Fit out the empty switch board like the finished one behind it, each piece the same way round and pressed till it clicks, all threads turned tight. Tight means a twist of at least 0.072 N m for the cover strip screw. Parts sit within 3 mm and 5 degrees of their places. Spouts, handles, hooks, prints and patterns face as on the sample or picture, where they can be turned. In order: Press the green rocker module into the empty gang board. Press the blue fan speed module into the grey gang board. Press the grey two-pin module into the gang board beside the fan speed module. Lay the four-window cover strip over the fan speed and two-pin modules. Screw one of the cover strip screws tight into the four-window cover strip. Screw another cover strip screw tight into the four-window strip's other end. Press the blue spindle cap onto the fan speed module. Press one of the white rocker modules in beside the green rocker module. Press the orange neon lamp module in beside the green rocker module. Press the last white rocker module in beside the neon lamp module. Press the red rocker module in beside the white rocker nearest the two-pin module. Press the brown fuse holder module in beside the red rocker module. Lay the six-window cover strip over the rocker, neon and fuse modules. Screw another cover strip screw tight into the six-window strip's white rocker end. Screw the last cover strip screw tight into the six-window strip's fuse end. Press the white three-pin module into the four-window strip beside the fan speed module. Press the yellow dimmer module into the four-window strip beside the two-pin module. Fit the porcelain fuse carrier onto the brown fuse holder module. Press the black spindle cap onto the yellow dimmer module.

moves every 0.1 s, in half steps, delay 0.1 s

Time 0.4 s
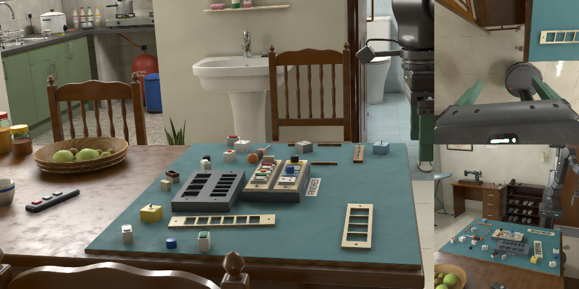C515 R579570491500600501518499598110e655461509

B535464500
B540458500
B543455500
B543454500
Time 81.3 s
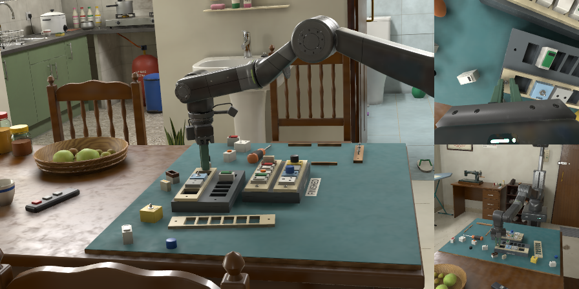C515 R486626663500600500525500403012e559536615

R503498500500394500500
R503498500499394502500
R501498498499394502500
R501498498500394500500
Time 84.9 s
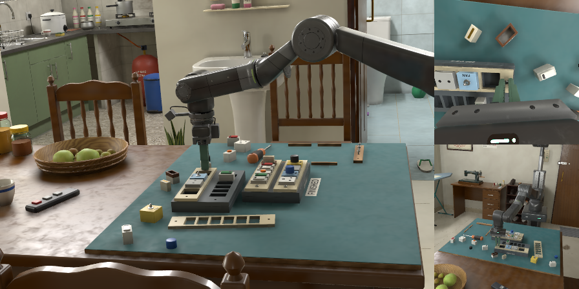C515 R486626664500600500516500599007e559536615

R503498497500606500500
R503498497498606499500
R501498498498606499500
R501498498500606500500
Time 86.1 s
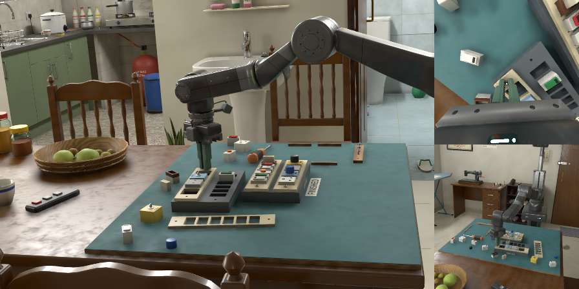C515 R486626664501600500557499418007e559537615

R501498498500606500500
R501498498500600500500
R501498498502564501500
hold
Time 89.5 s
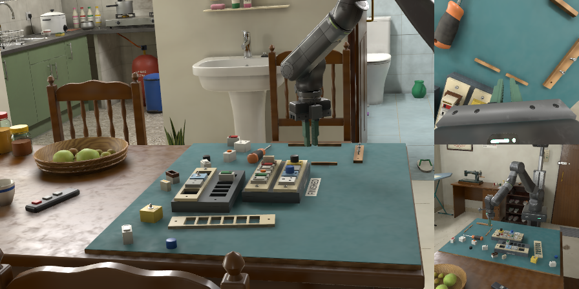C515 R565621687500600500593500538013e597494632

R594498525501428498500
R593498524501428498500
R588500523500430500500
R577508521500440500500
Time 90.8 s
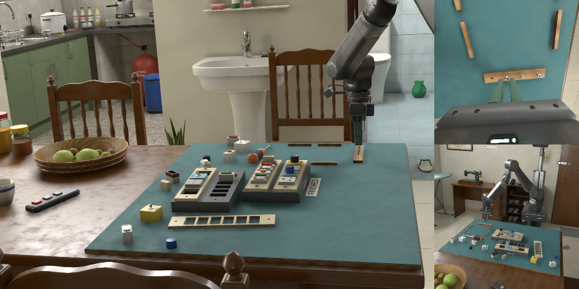C515 R599626697500600500526500597013e613493643

R503520500
R501520498
R500514497
R500506497
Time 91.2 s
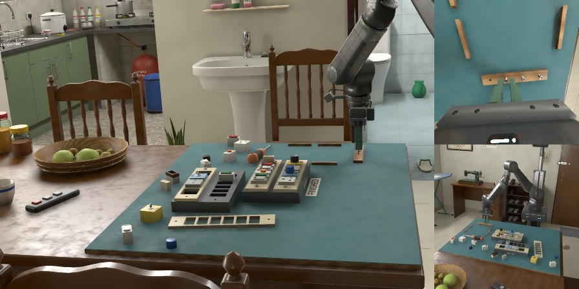C515 R600630697500600500526500597013e612495645

R501500498
hold
hold
hold
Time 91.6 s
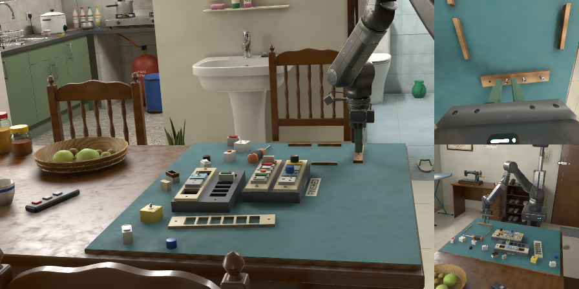C515 R600631697500600500526500597020e612496646

hold
hold
R501498498500500500480
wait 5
R500496497
R500488497
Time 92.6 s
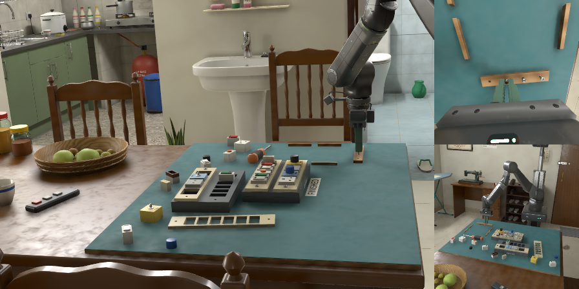C515 R600631697500600500526500597008e612496646

R501480498
R501474498
R498474496500498500500
R492478491500494500500
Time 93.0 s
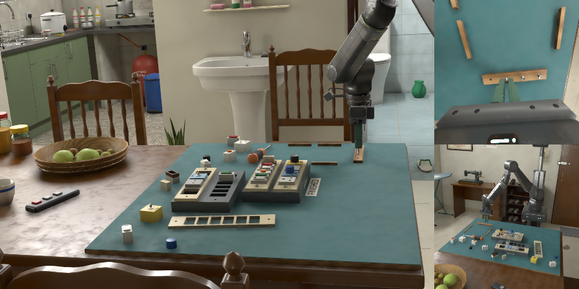C515 R600627697500600500526500597008e613494644

R476472479500482500500
R452458464500466500500
R428446449500450500500
R410444436500436500500
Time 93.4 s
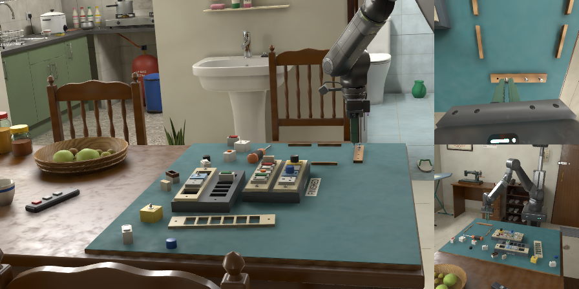C515 R594621693500600500512500599008e611489638

R402456430500430500500
R399474427500428500500
R399488427499428502500
R398496429499428502500
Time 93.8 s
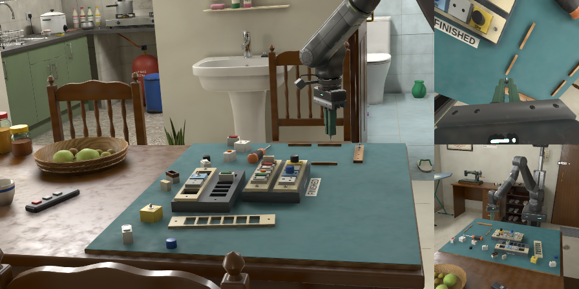C515 R573612679501600500463500593008e603484625

R398498429500428503500
R399500427500428503500
R399498427499430502500
R399498427500430500500
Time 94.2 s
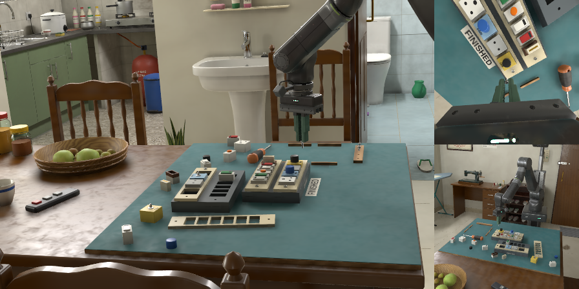C515 R551612663500600500420500560008e593485615

R398498429500428500500
R401498429499428502500
R401498429499428502500
R401498429500428503500
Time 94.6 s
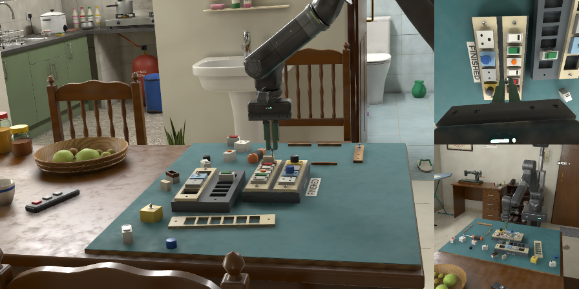C515 R529611648501600500401501510008e583490606

R398498429500428503500
R398498429499428502500
R399500427500428500500
R401500429500428500500
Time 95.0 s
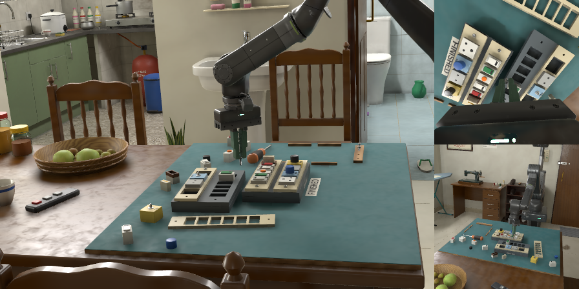C515 R507611632500600500410500457008e573498597

R404500431499432502500
R408500435499434502500
R420510443499442502500
R440528457499456502500
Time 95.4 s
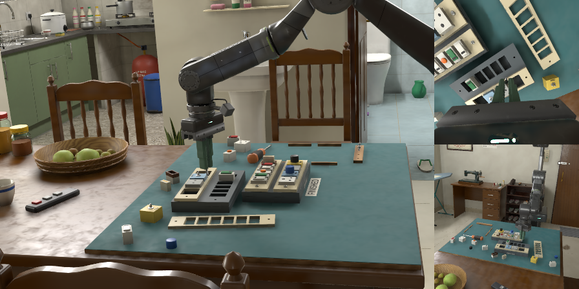C515 R486612617501600500443500418008e563510589

R461536472499472502500
R479526485500484503500
R494512495
R500504500
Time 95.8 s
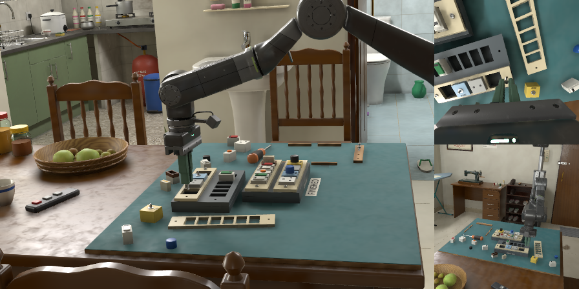C515 R476618610500600500464500407008e557520585

R502500501500500500500
hold
hold
hold
hold
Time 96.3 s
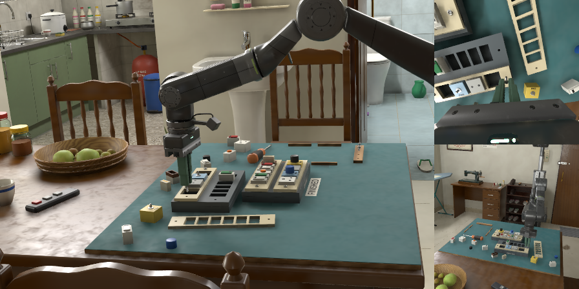C515 R476619610500600500465500406008e556521585

R502498501
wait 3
R500498500
R499500502
R499508502
R499516502
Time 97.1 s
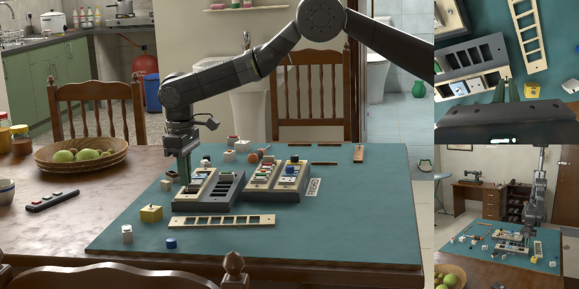C515 R475619611500600500465500406008e556521585

R500518500
R500516500
R503514500
R503512500
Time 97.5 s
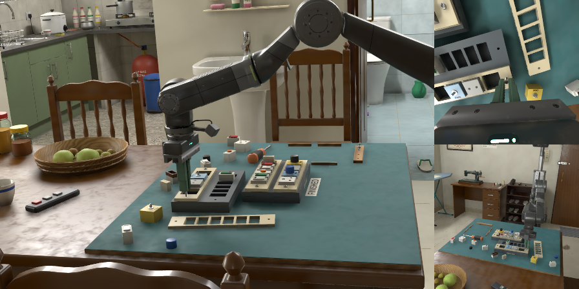C515 R475623611500600500465500406008e555524585

R503508500
hold
hold
hold
R503502500
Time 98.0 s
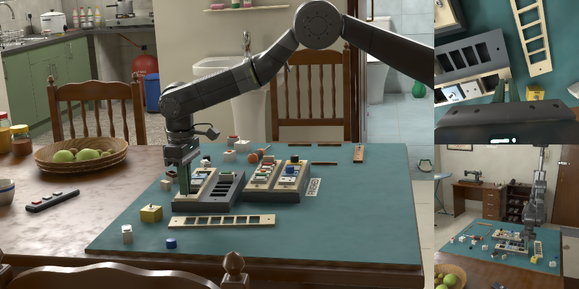C515 R475625611500600500465500406008e555525585

R503506500500508500500
R503506500500546500500
R503502500500586500500
R503502500500606500500
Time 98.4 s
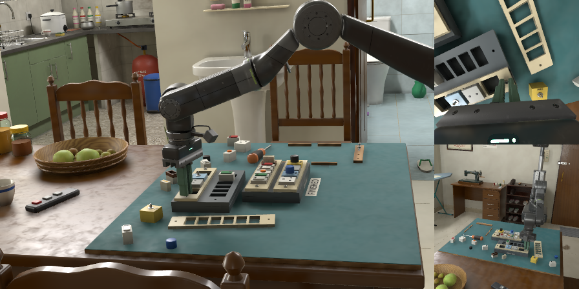C515 R475625611500600500444500417008e555525585

R503502500500612500500
R503502500500612500500
R503502500500612500500
R501502498500612500500
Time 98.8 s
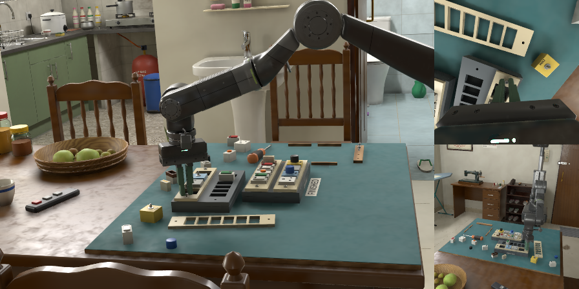C515 R475625611499600500401499484008e555525585

R501502498498612499500
R500502500500612500500
R500502500500612500500
R500502500500612500500
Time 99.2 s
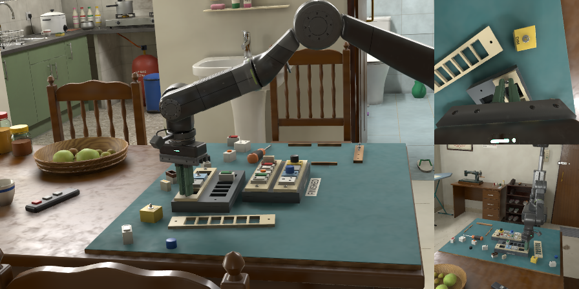C515 R475625611500600500421500562008e555525585

R500502500500614500500
R500502500500614500500
R500502500500612500500
R500502500500612500500
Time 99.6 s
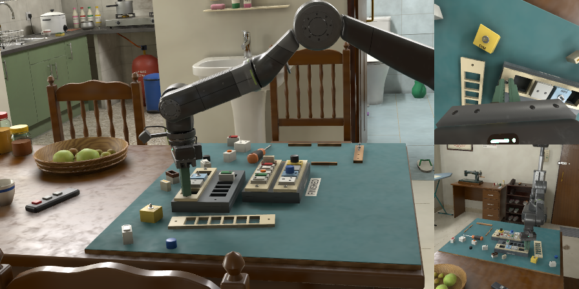C515 R475625611501600500493500600008e554526585

R500502500502612501500
R500502500502612501500
R500500503502612501500
R500500503500612500500
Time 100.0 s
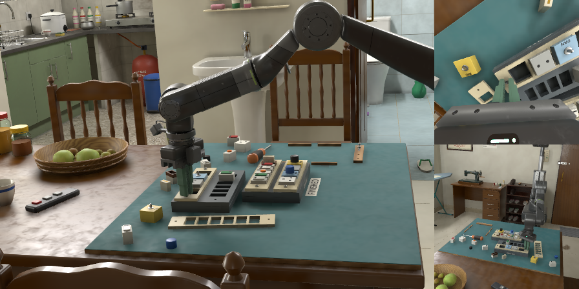C515 R475626610501600500568499573008e554526585

R500500503500612500500
R502500501502612501500
R502500501502612501500
R502500501500612500500
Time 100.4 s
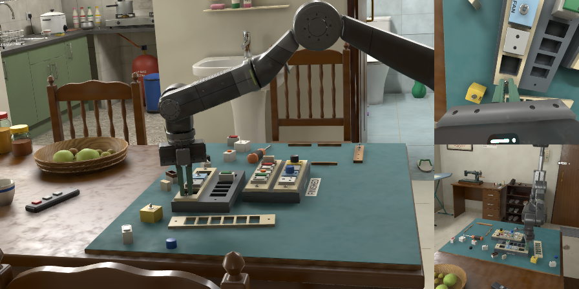C515 R475626610500600500600500499008e554526585

R502500501500612500500
R502500501500612500500
R502500501500612500500
R502500501501610498500
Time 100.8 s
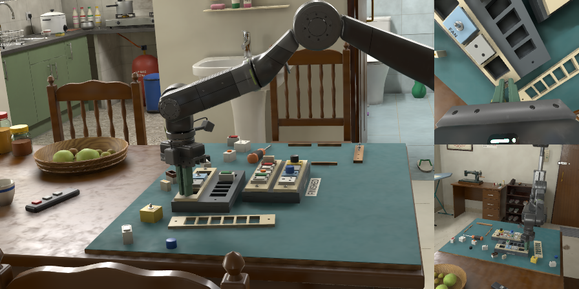C515 R475626610500600499567499425008e554526585

R502500501501602498500
R502500501500566500500
hold
R502500501502504501500
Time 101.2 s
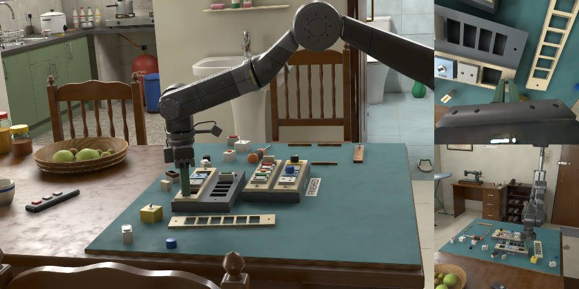C515 R475626611500600499513499401008e554526585

hold
hold
R503500500500500500510
R503500500500500500505
hold
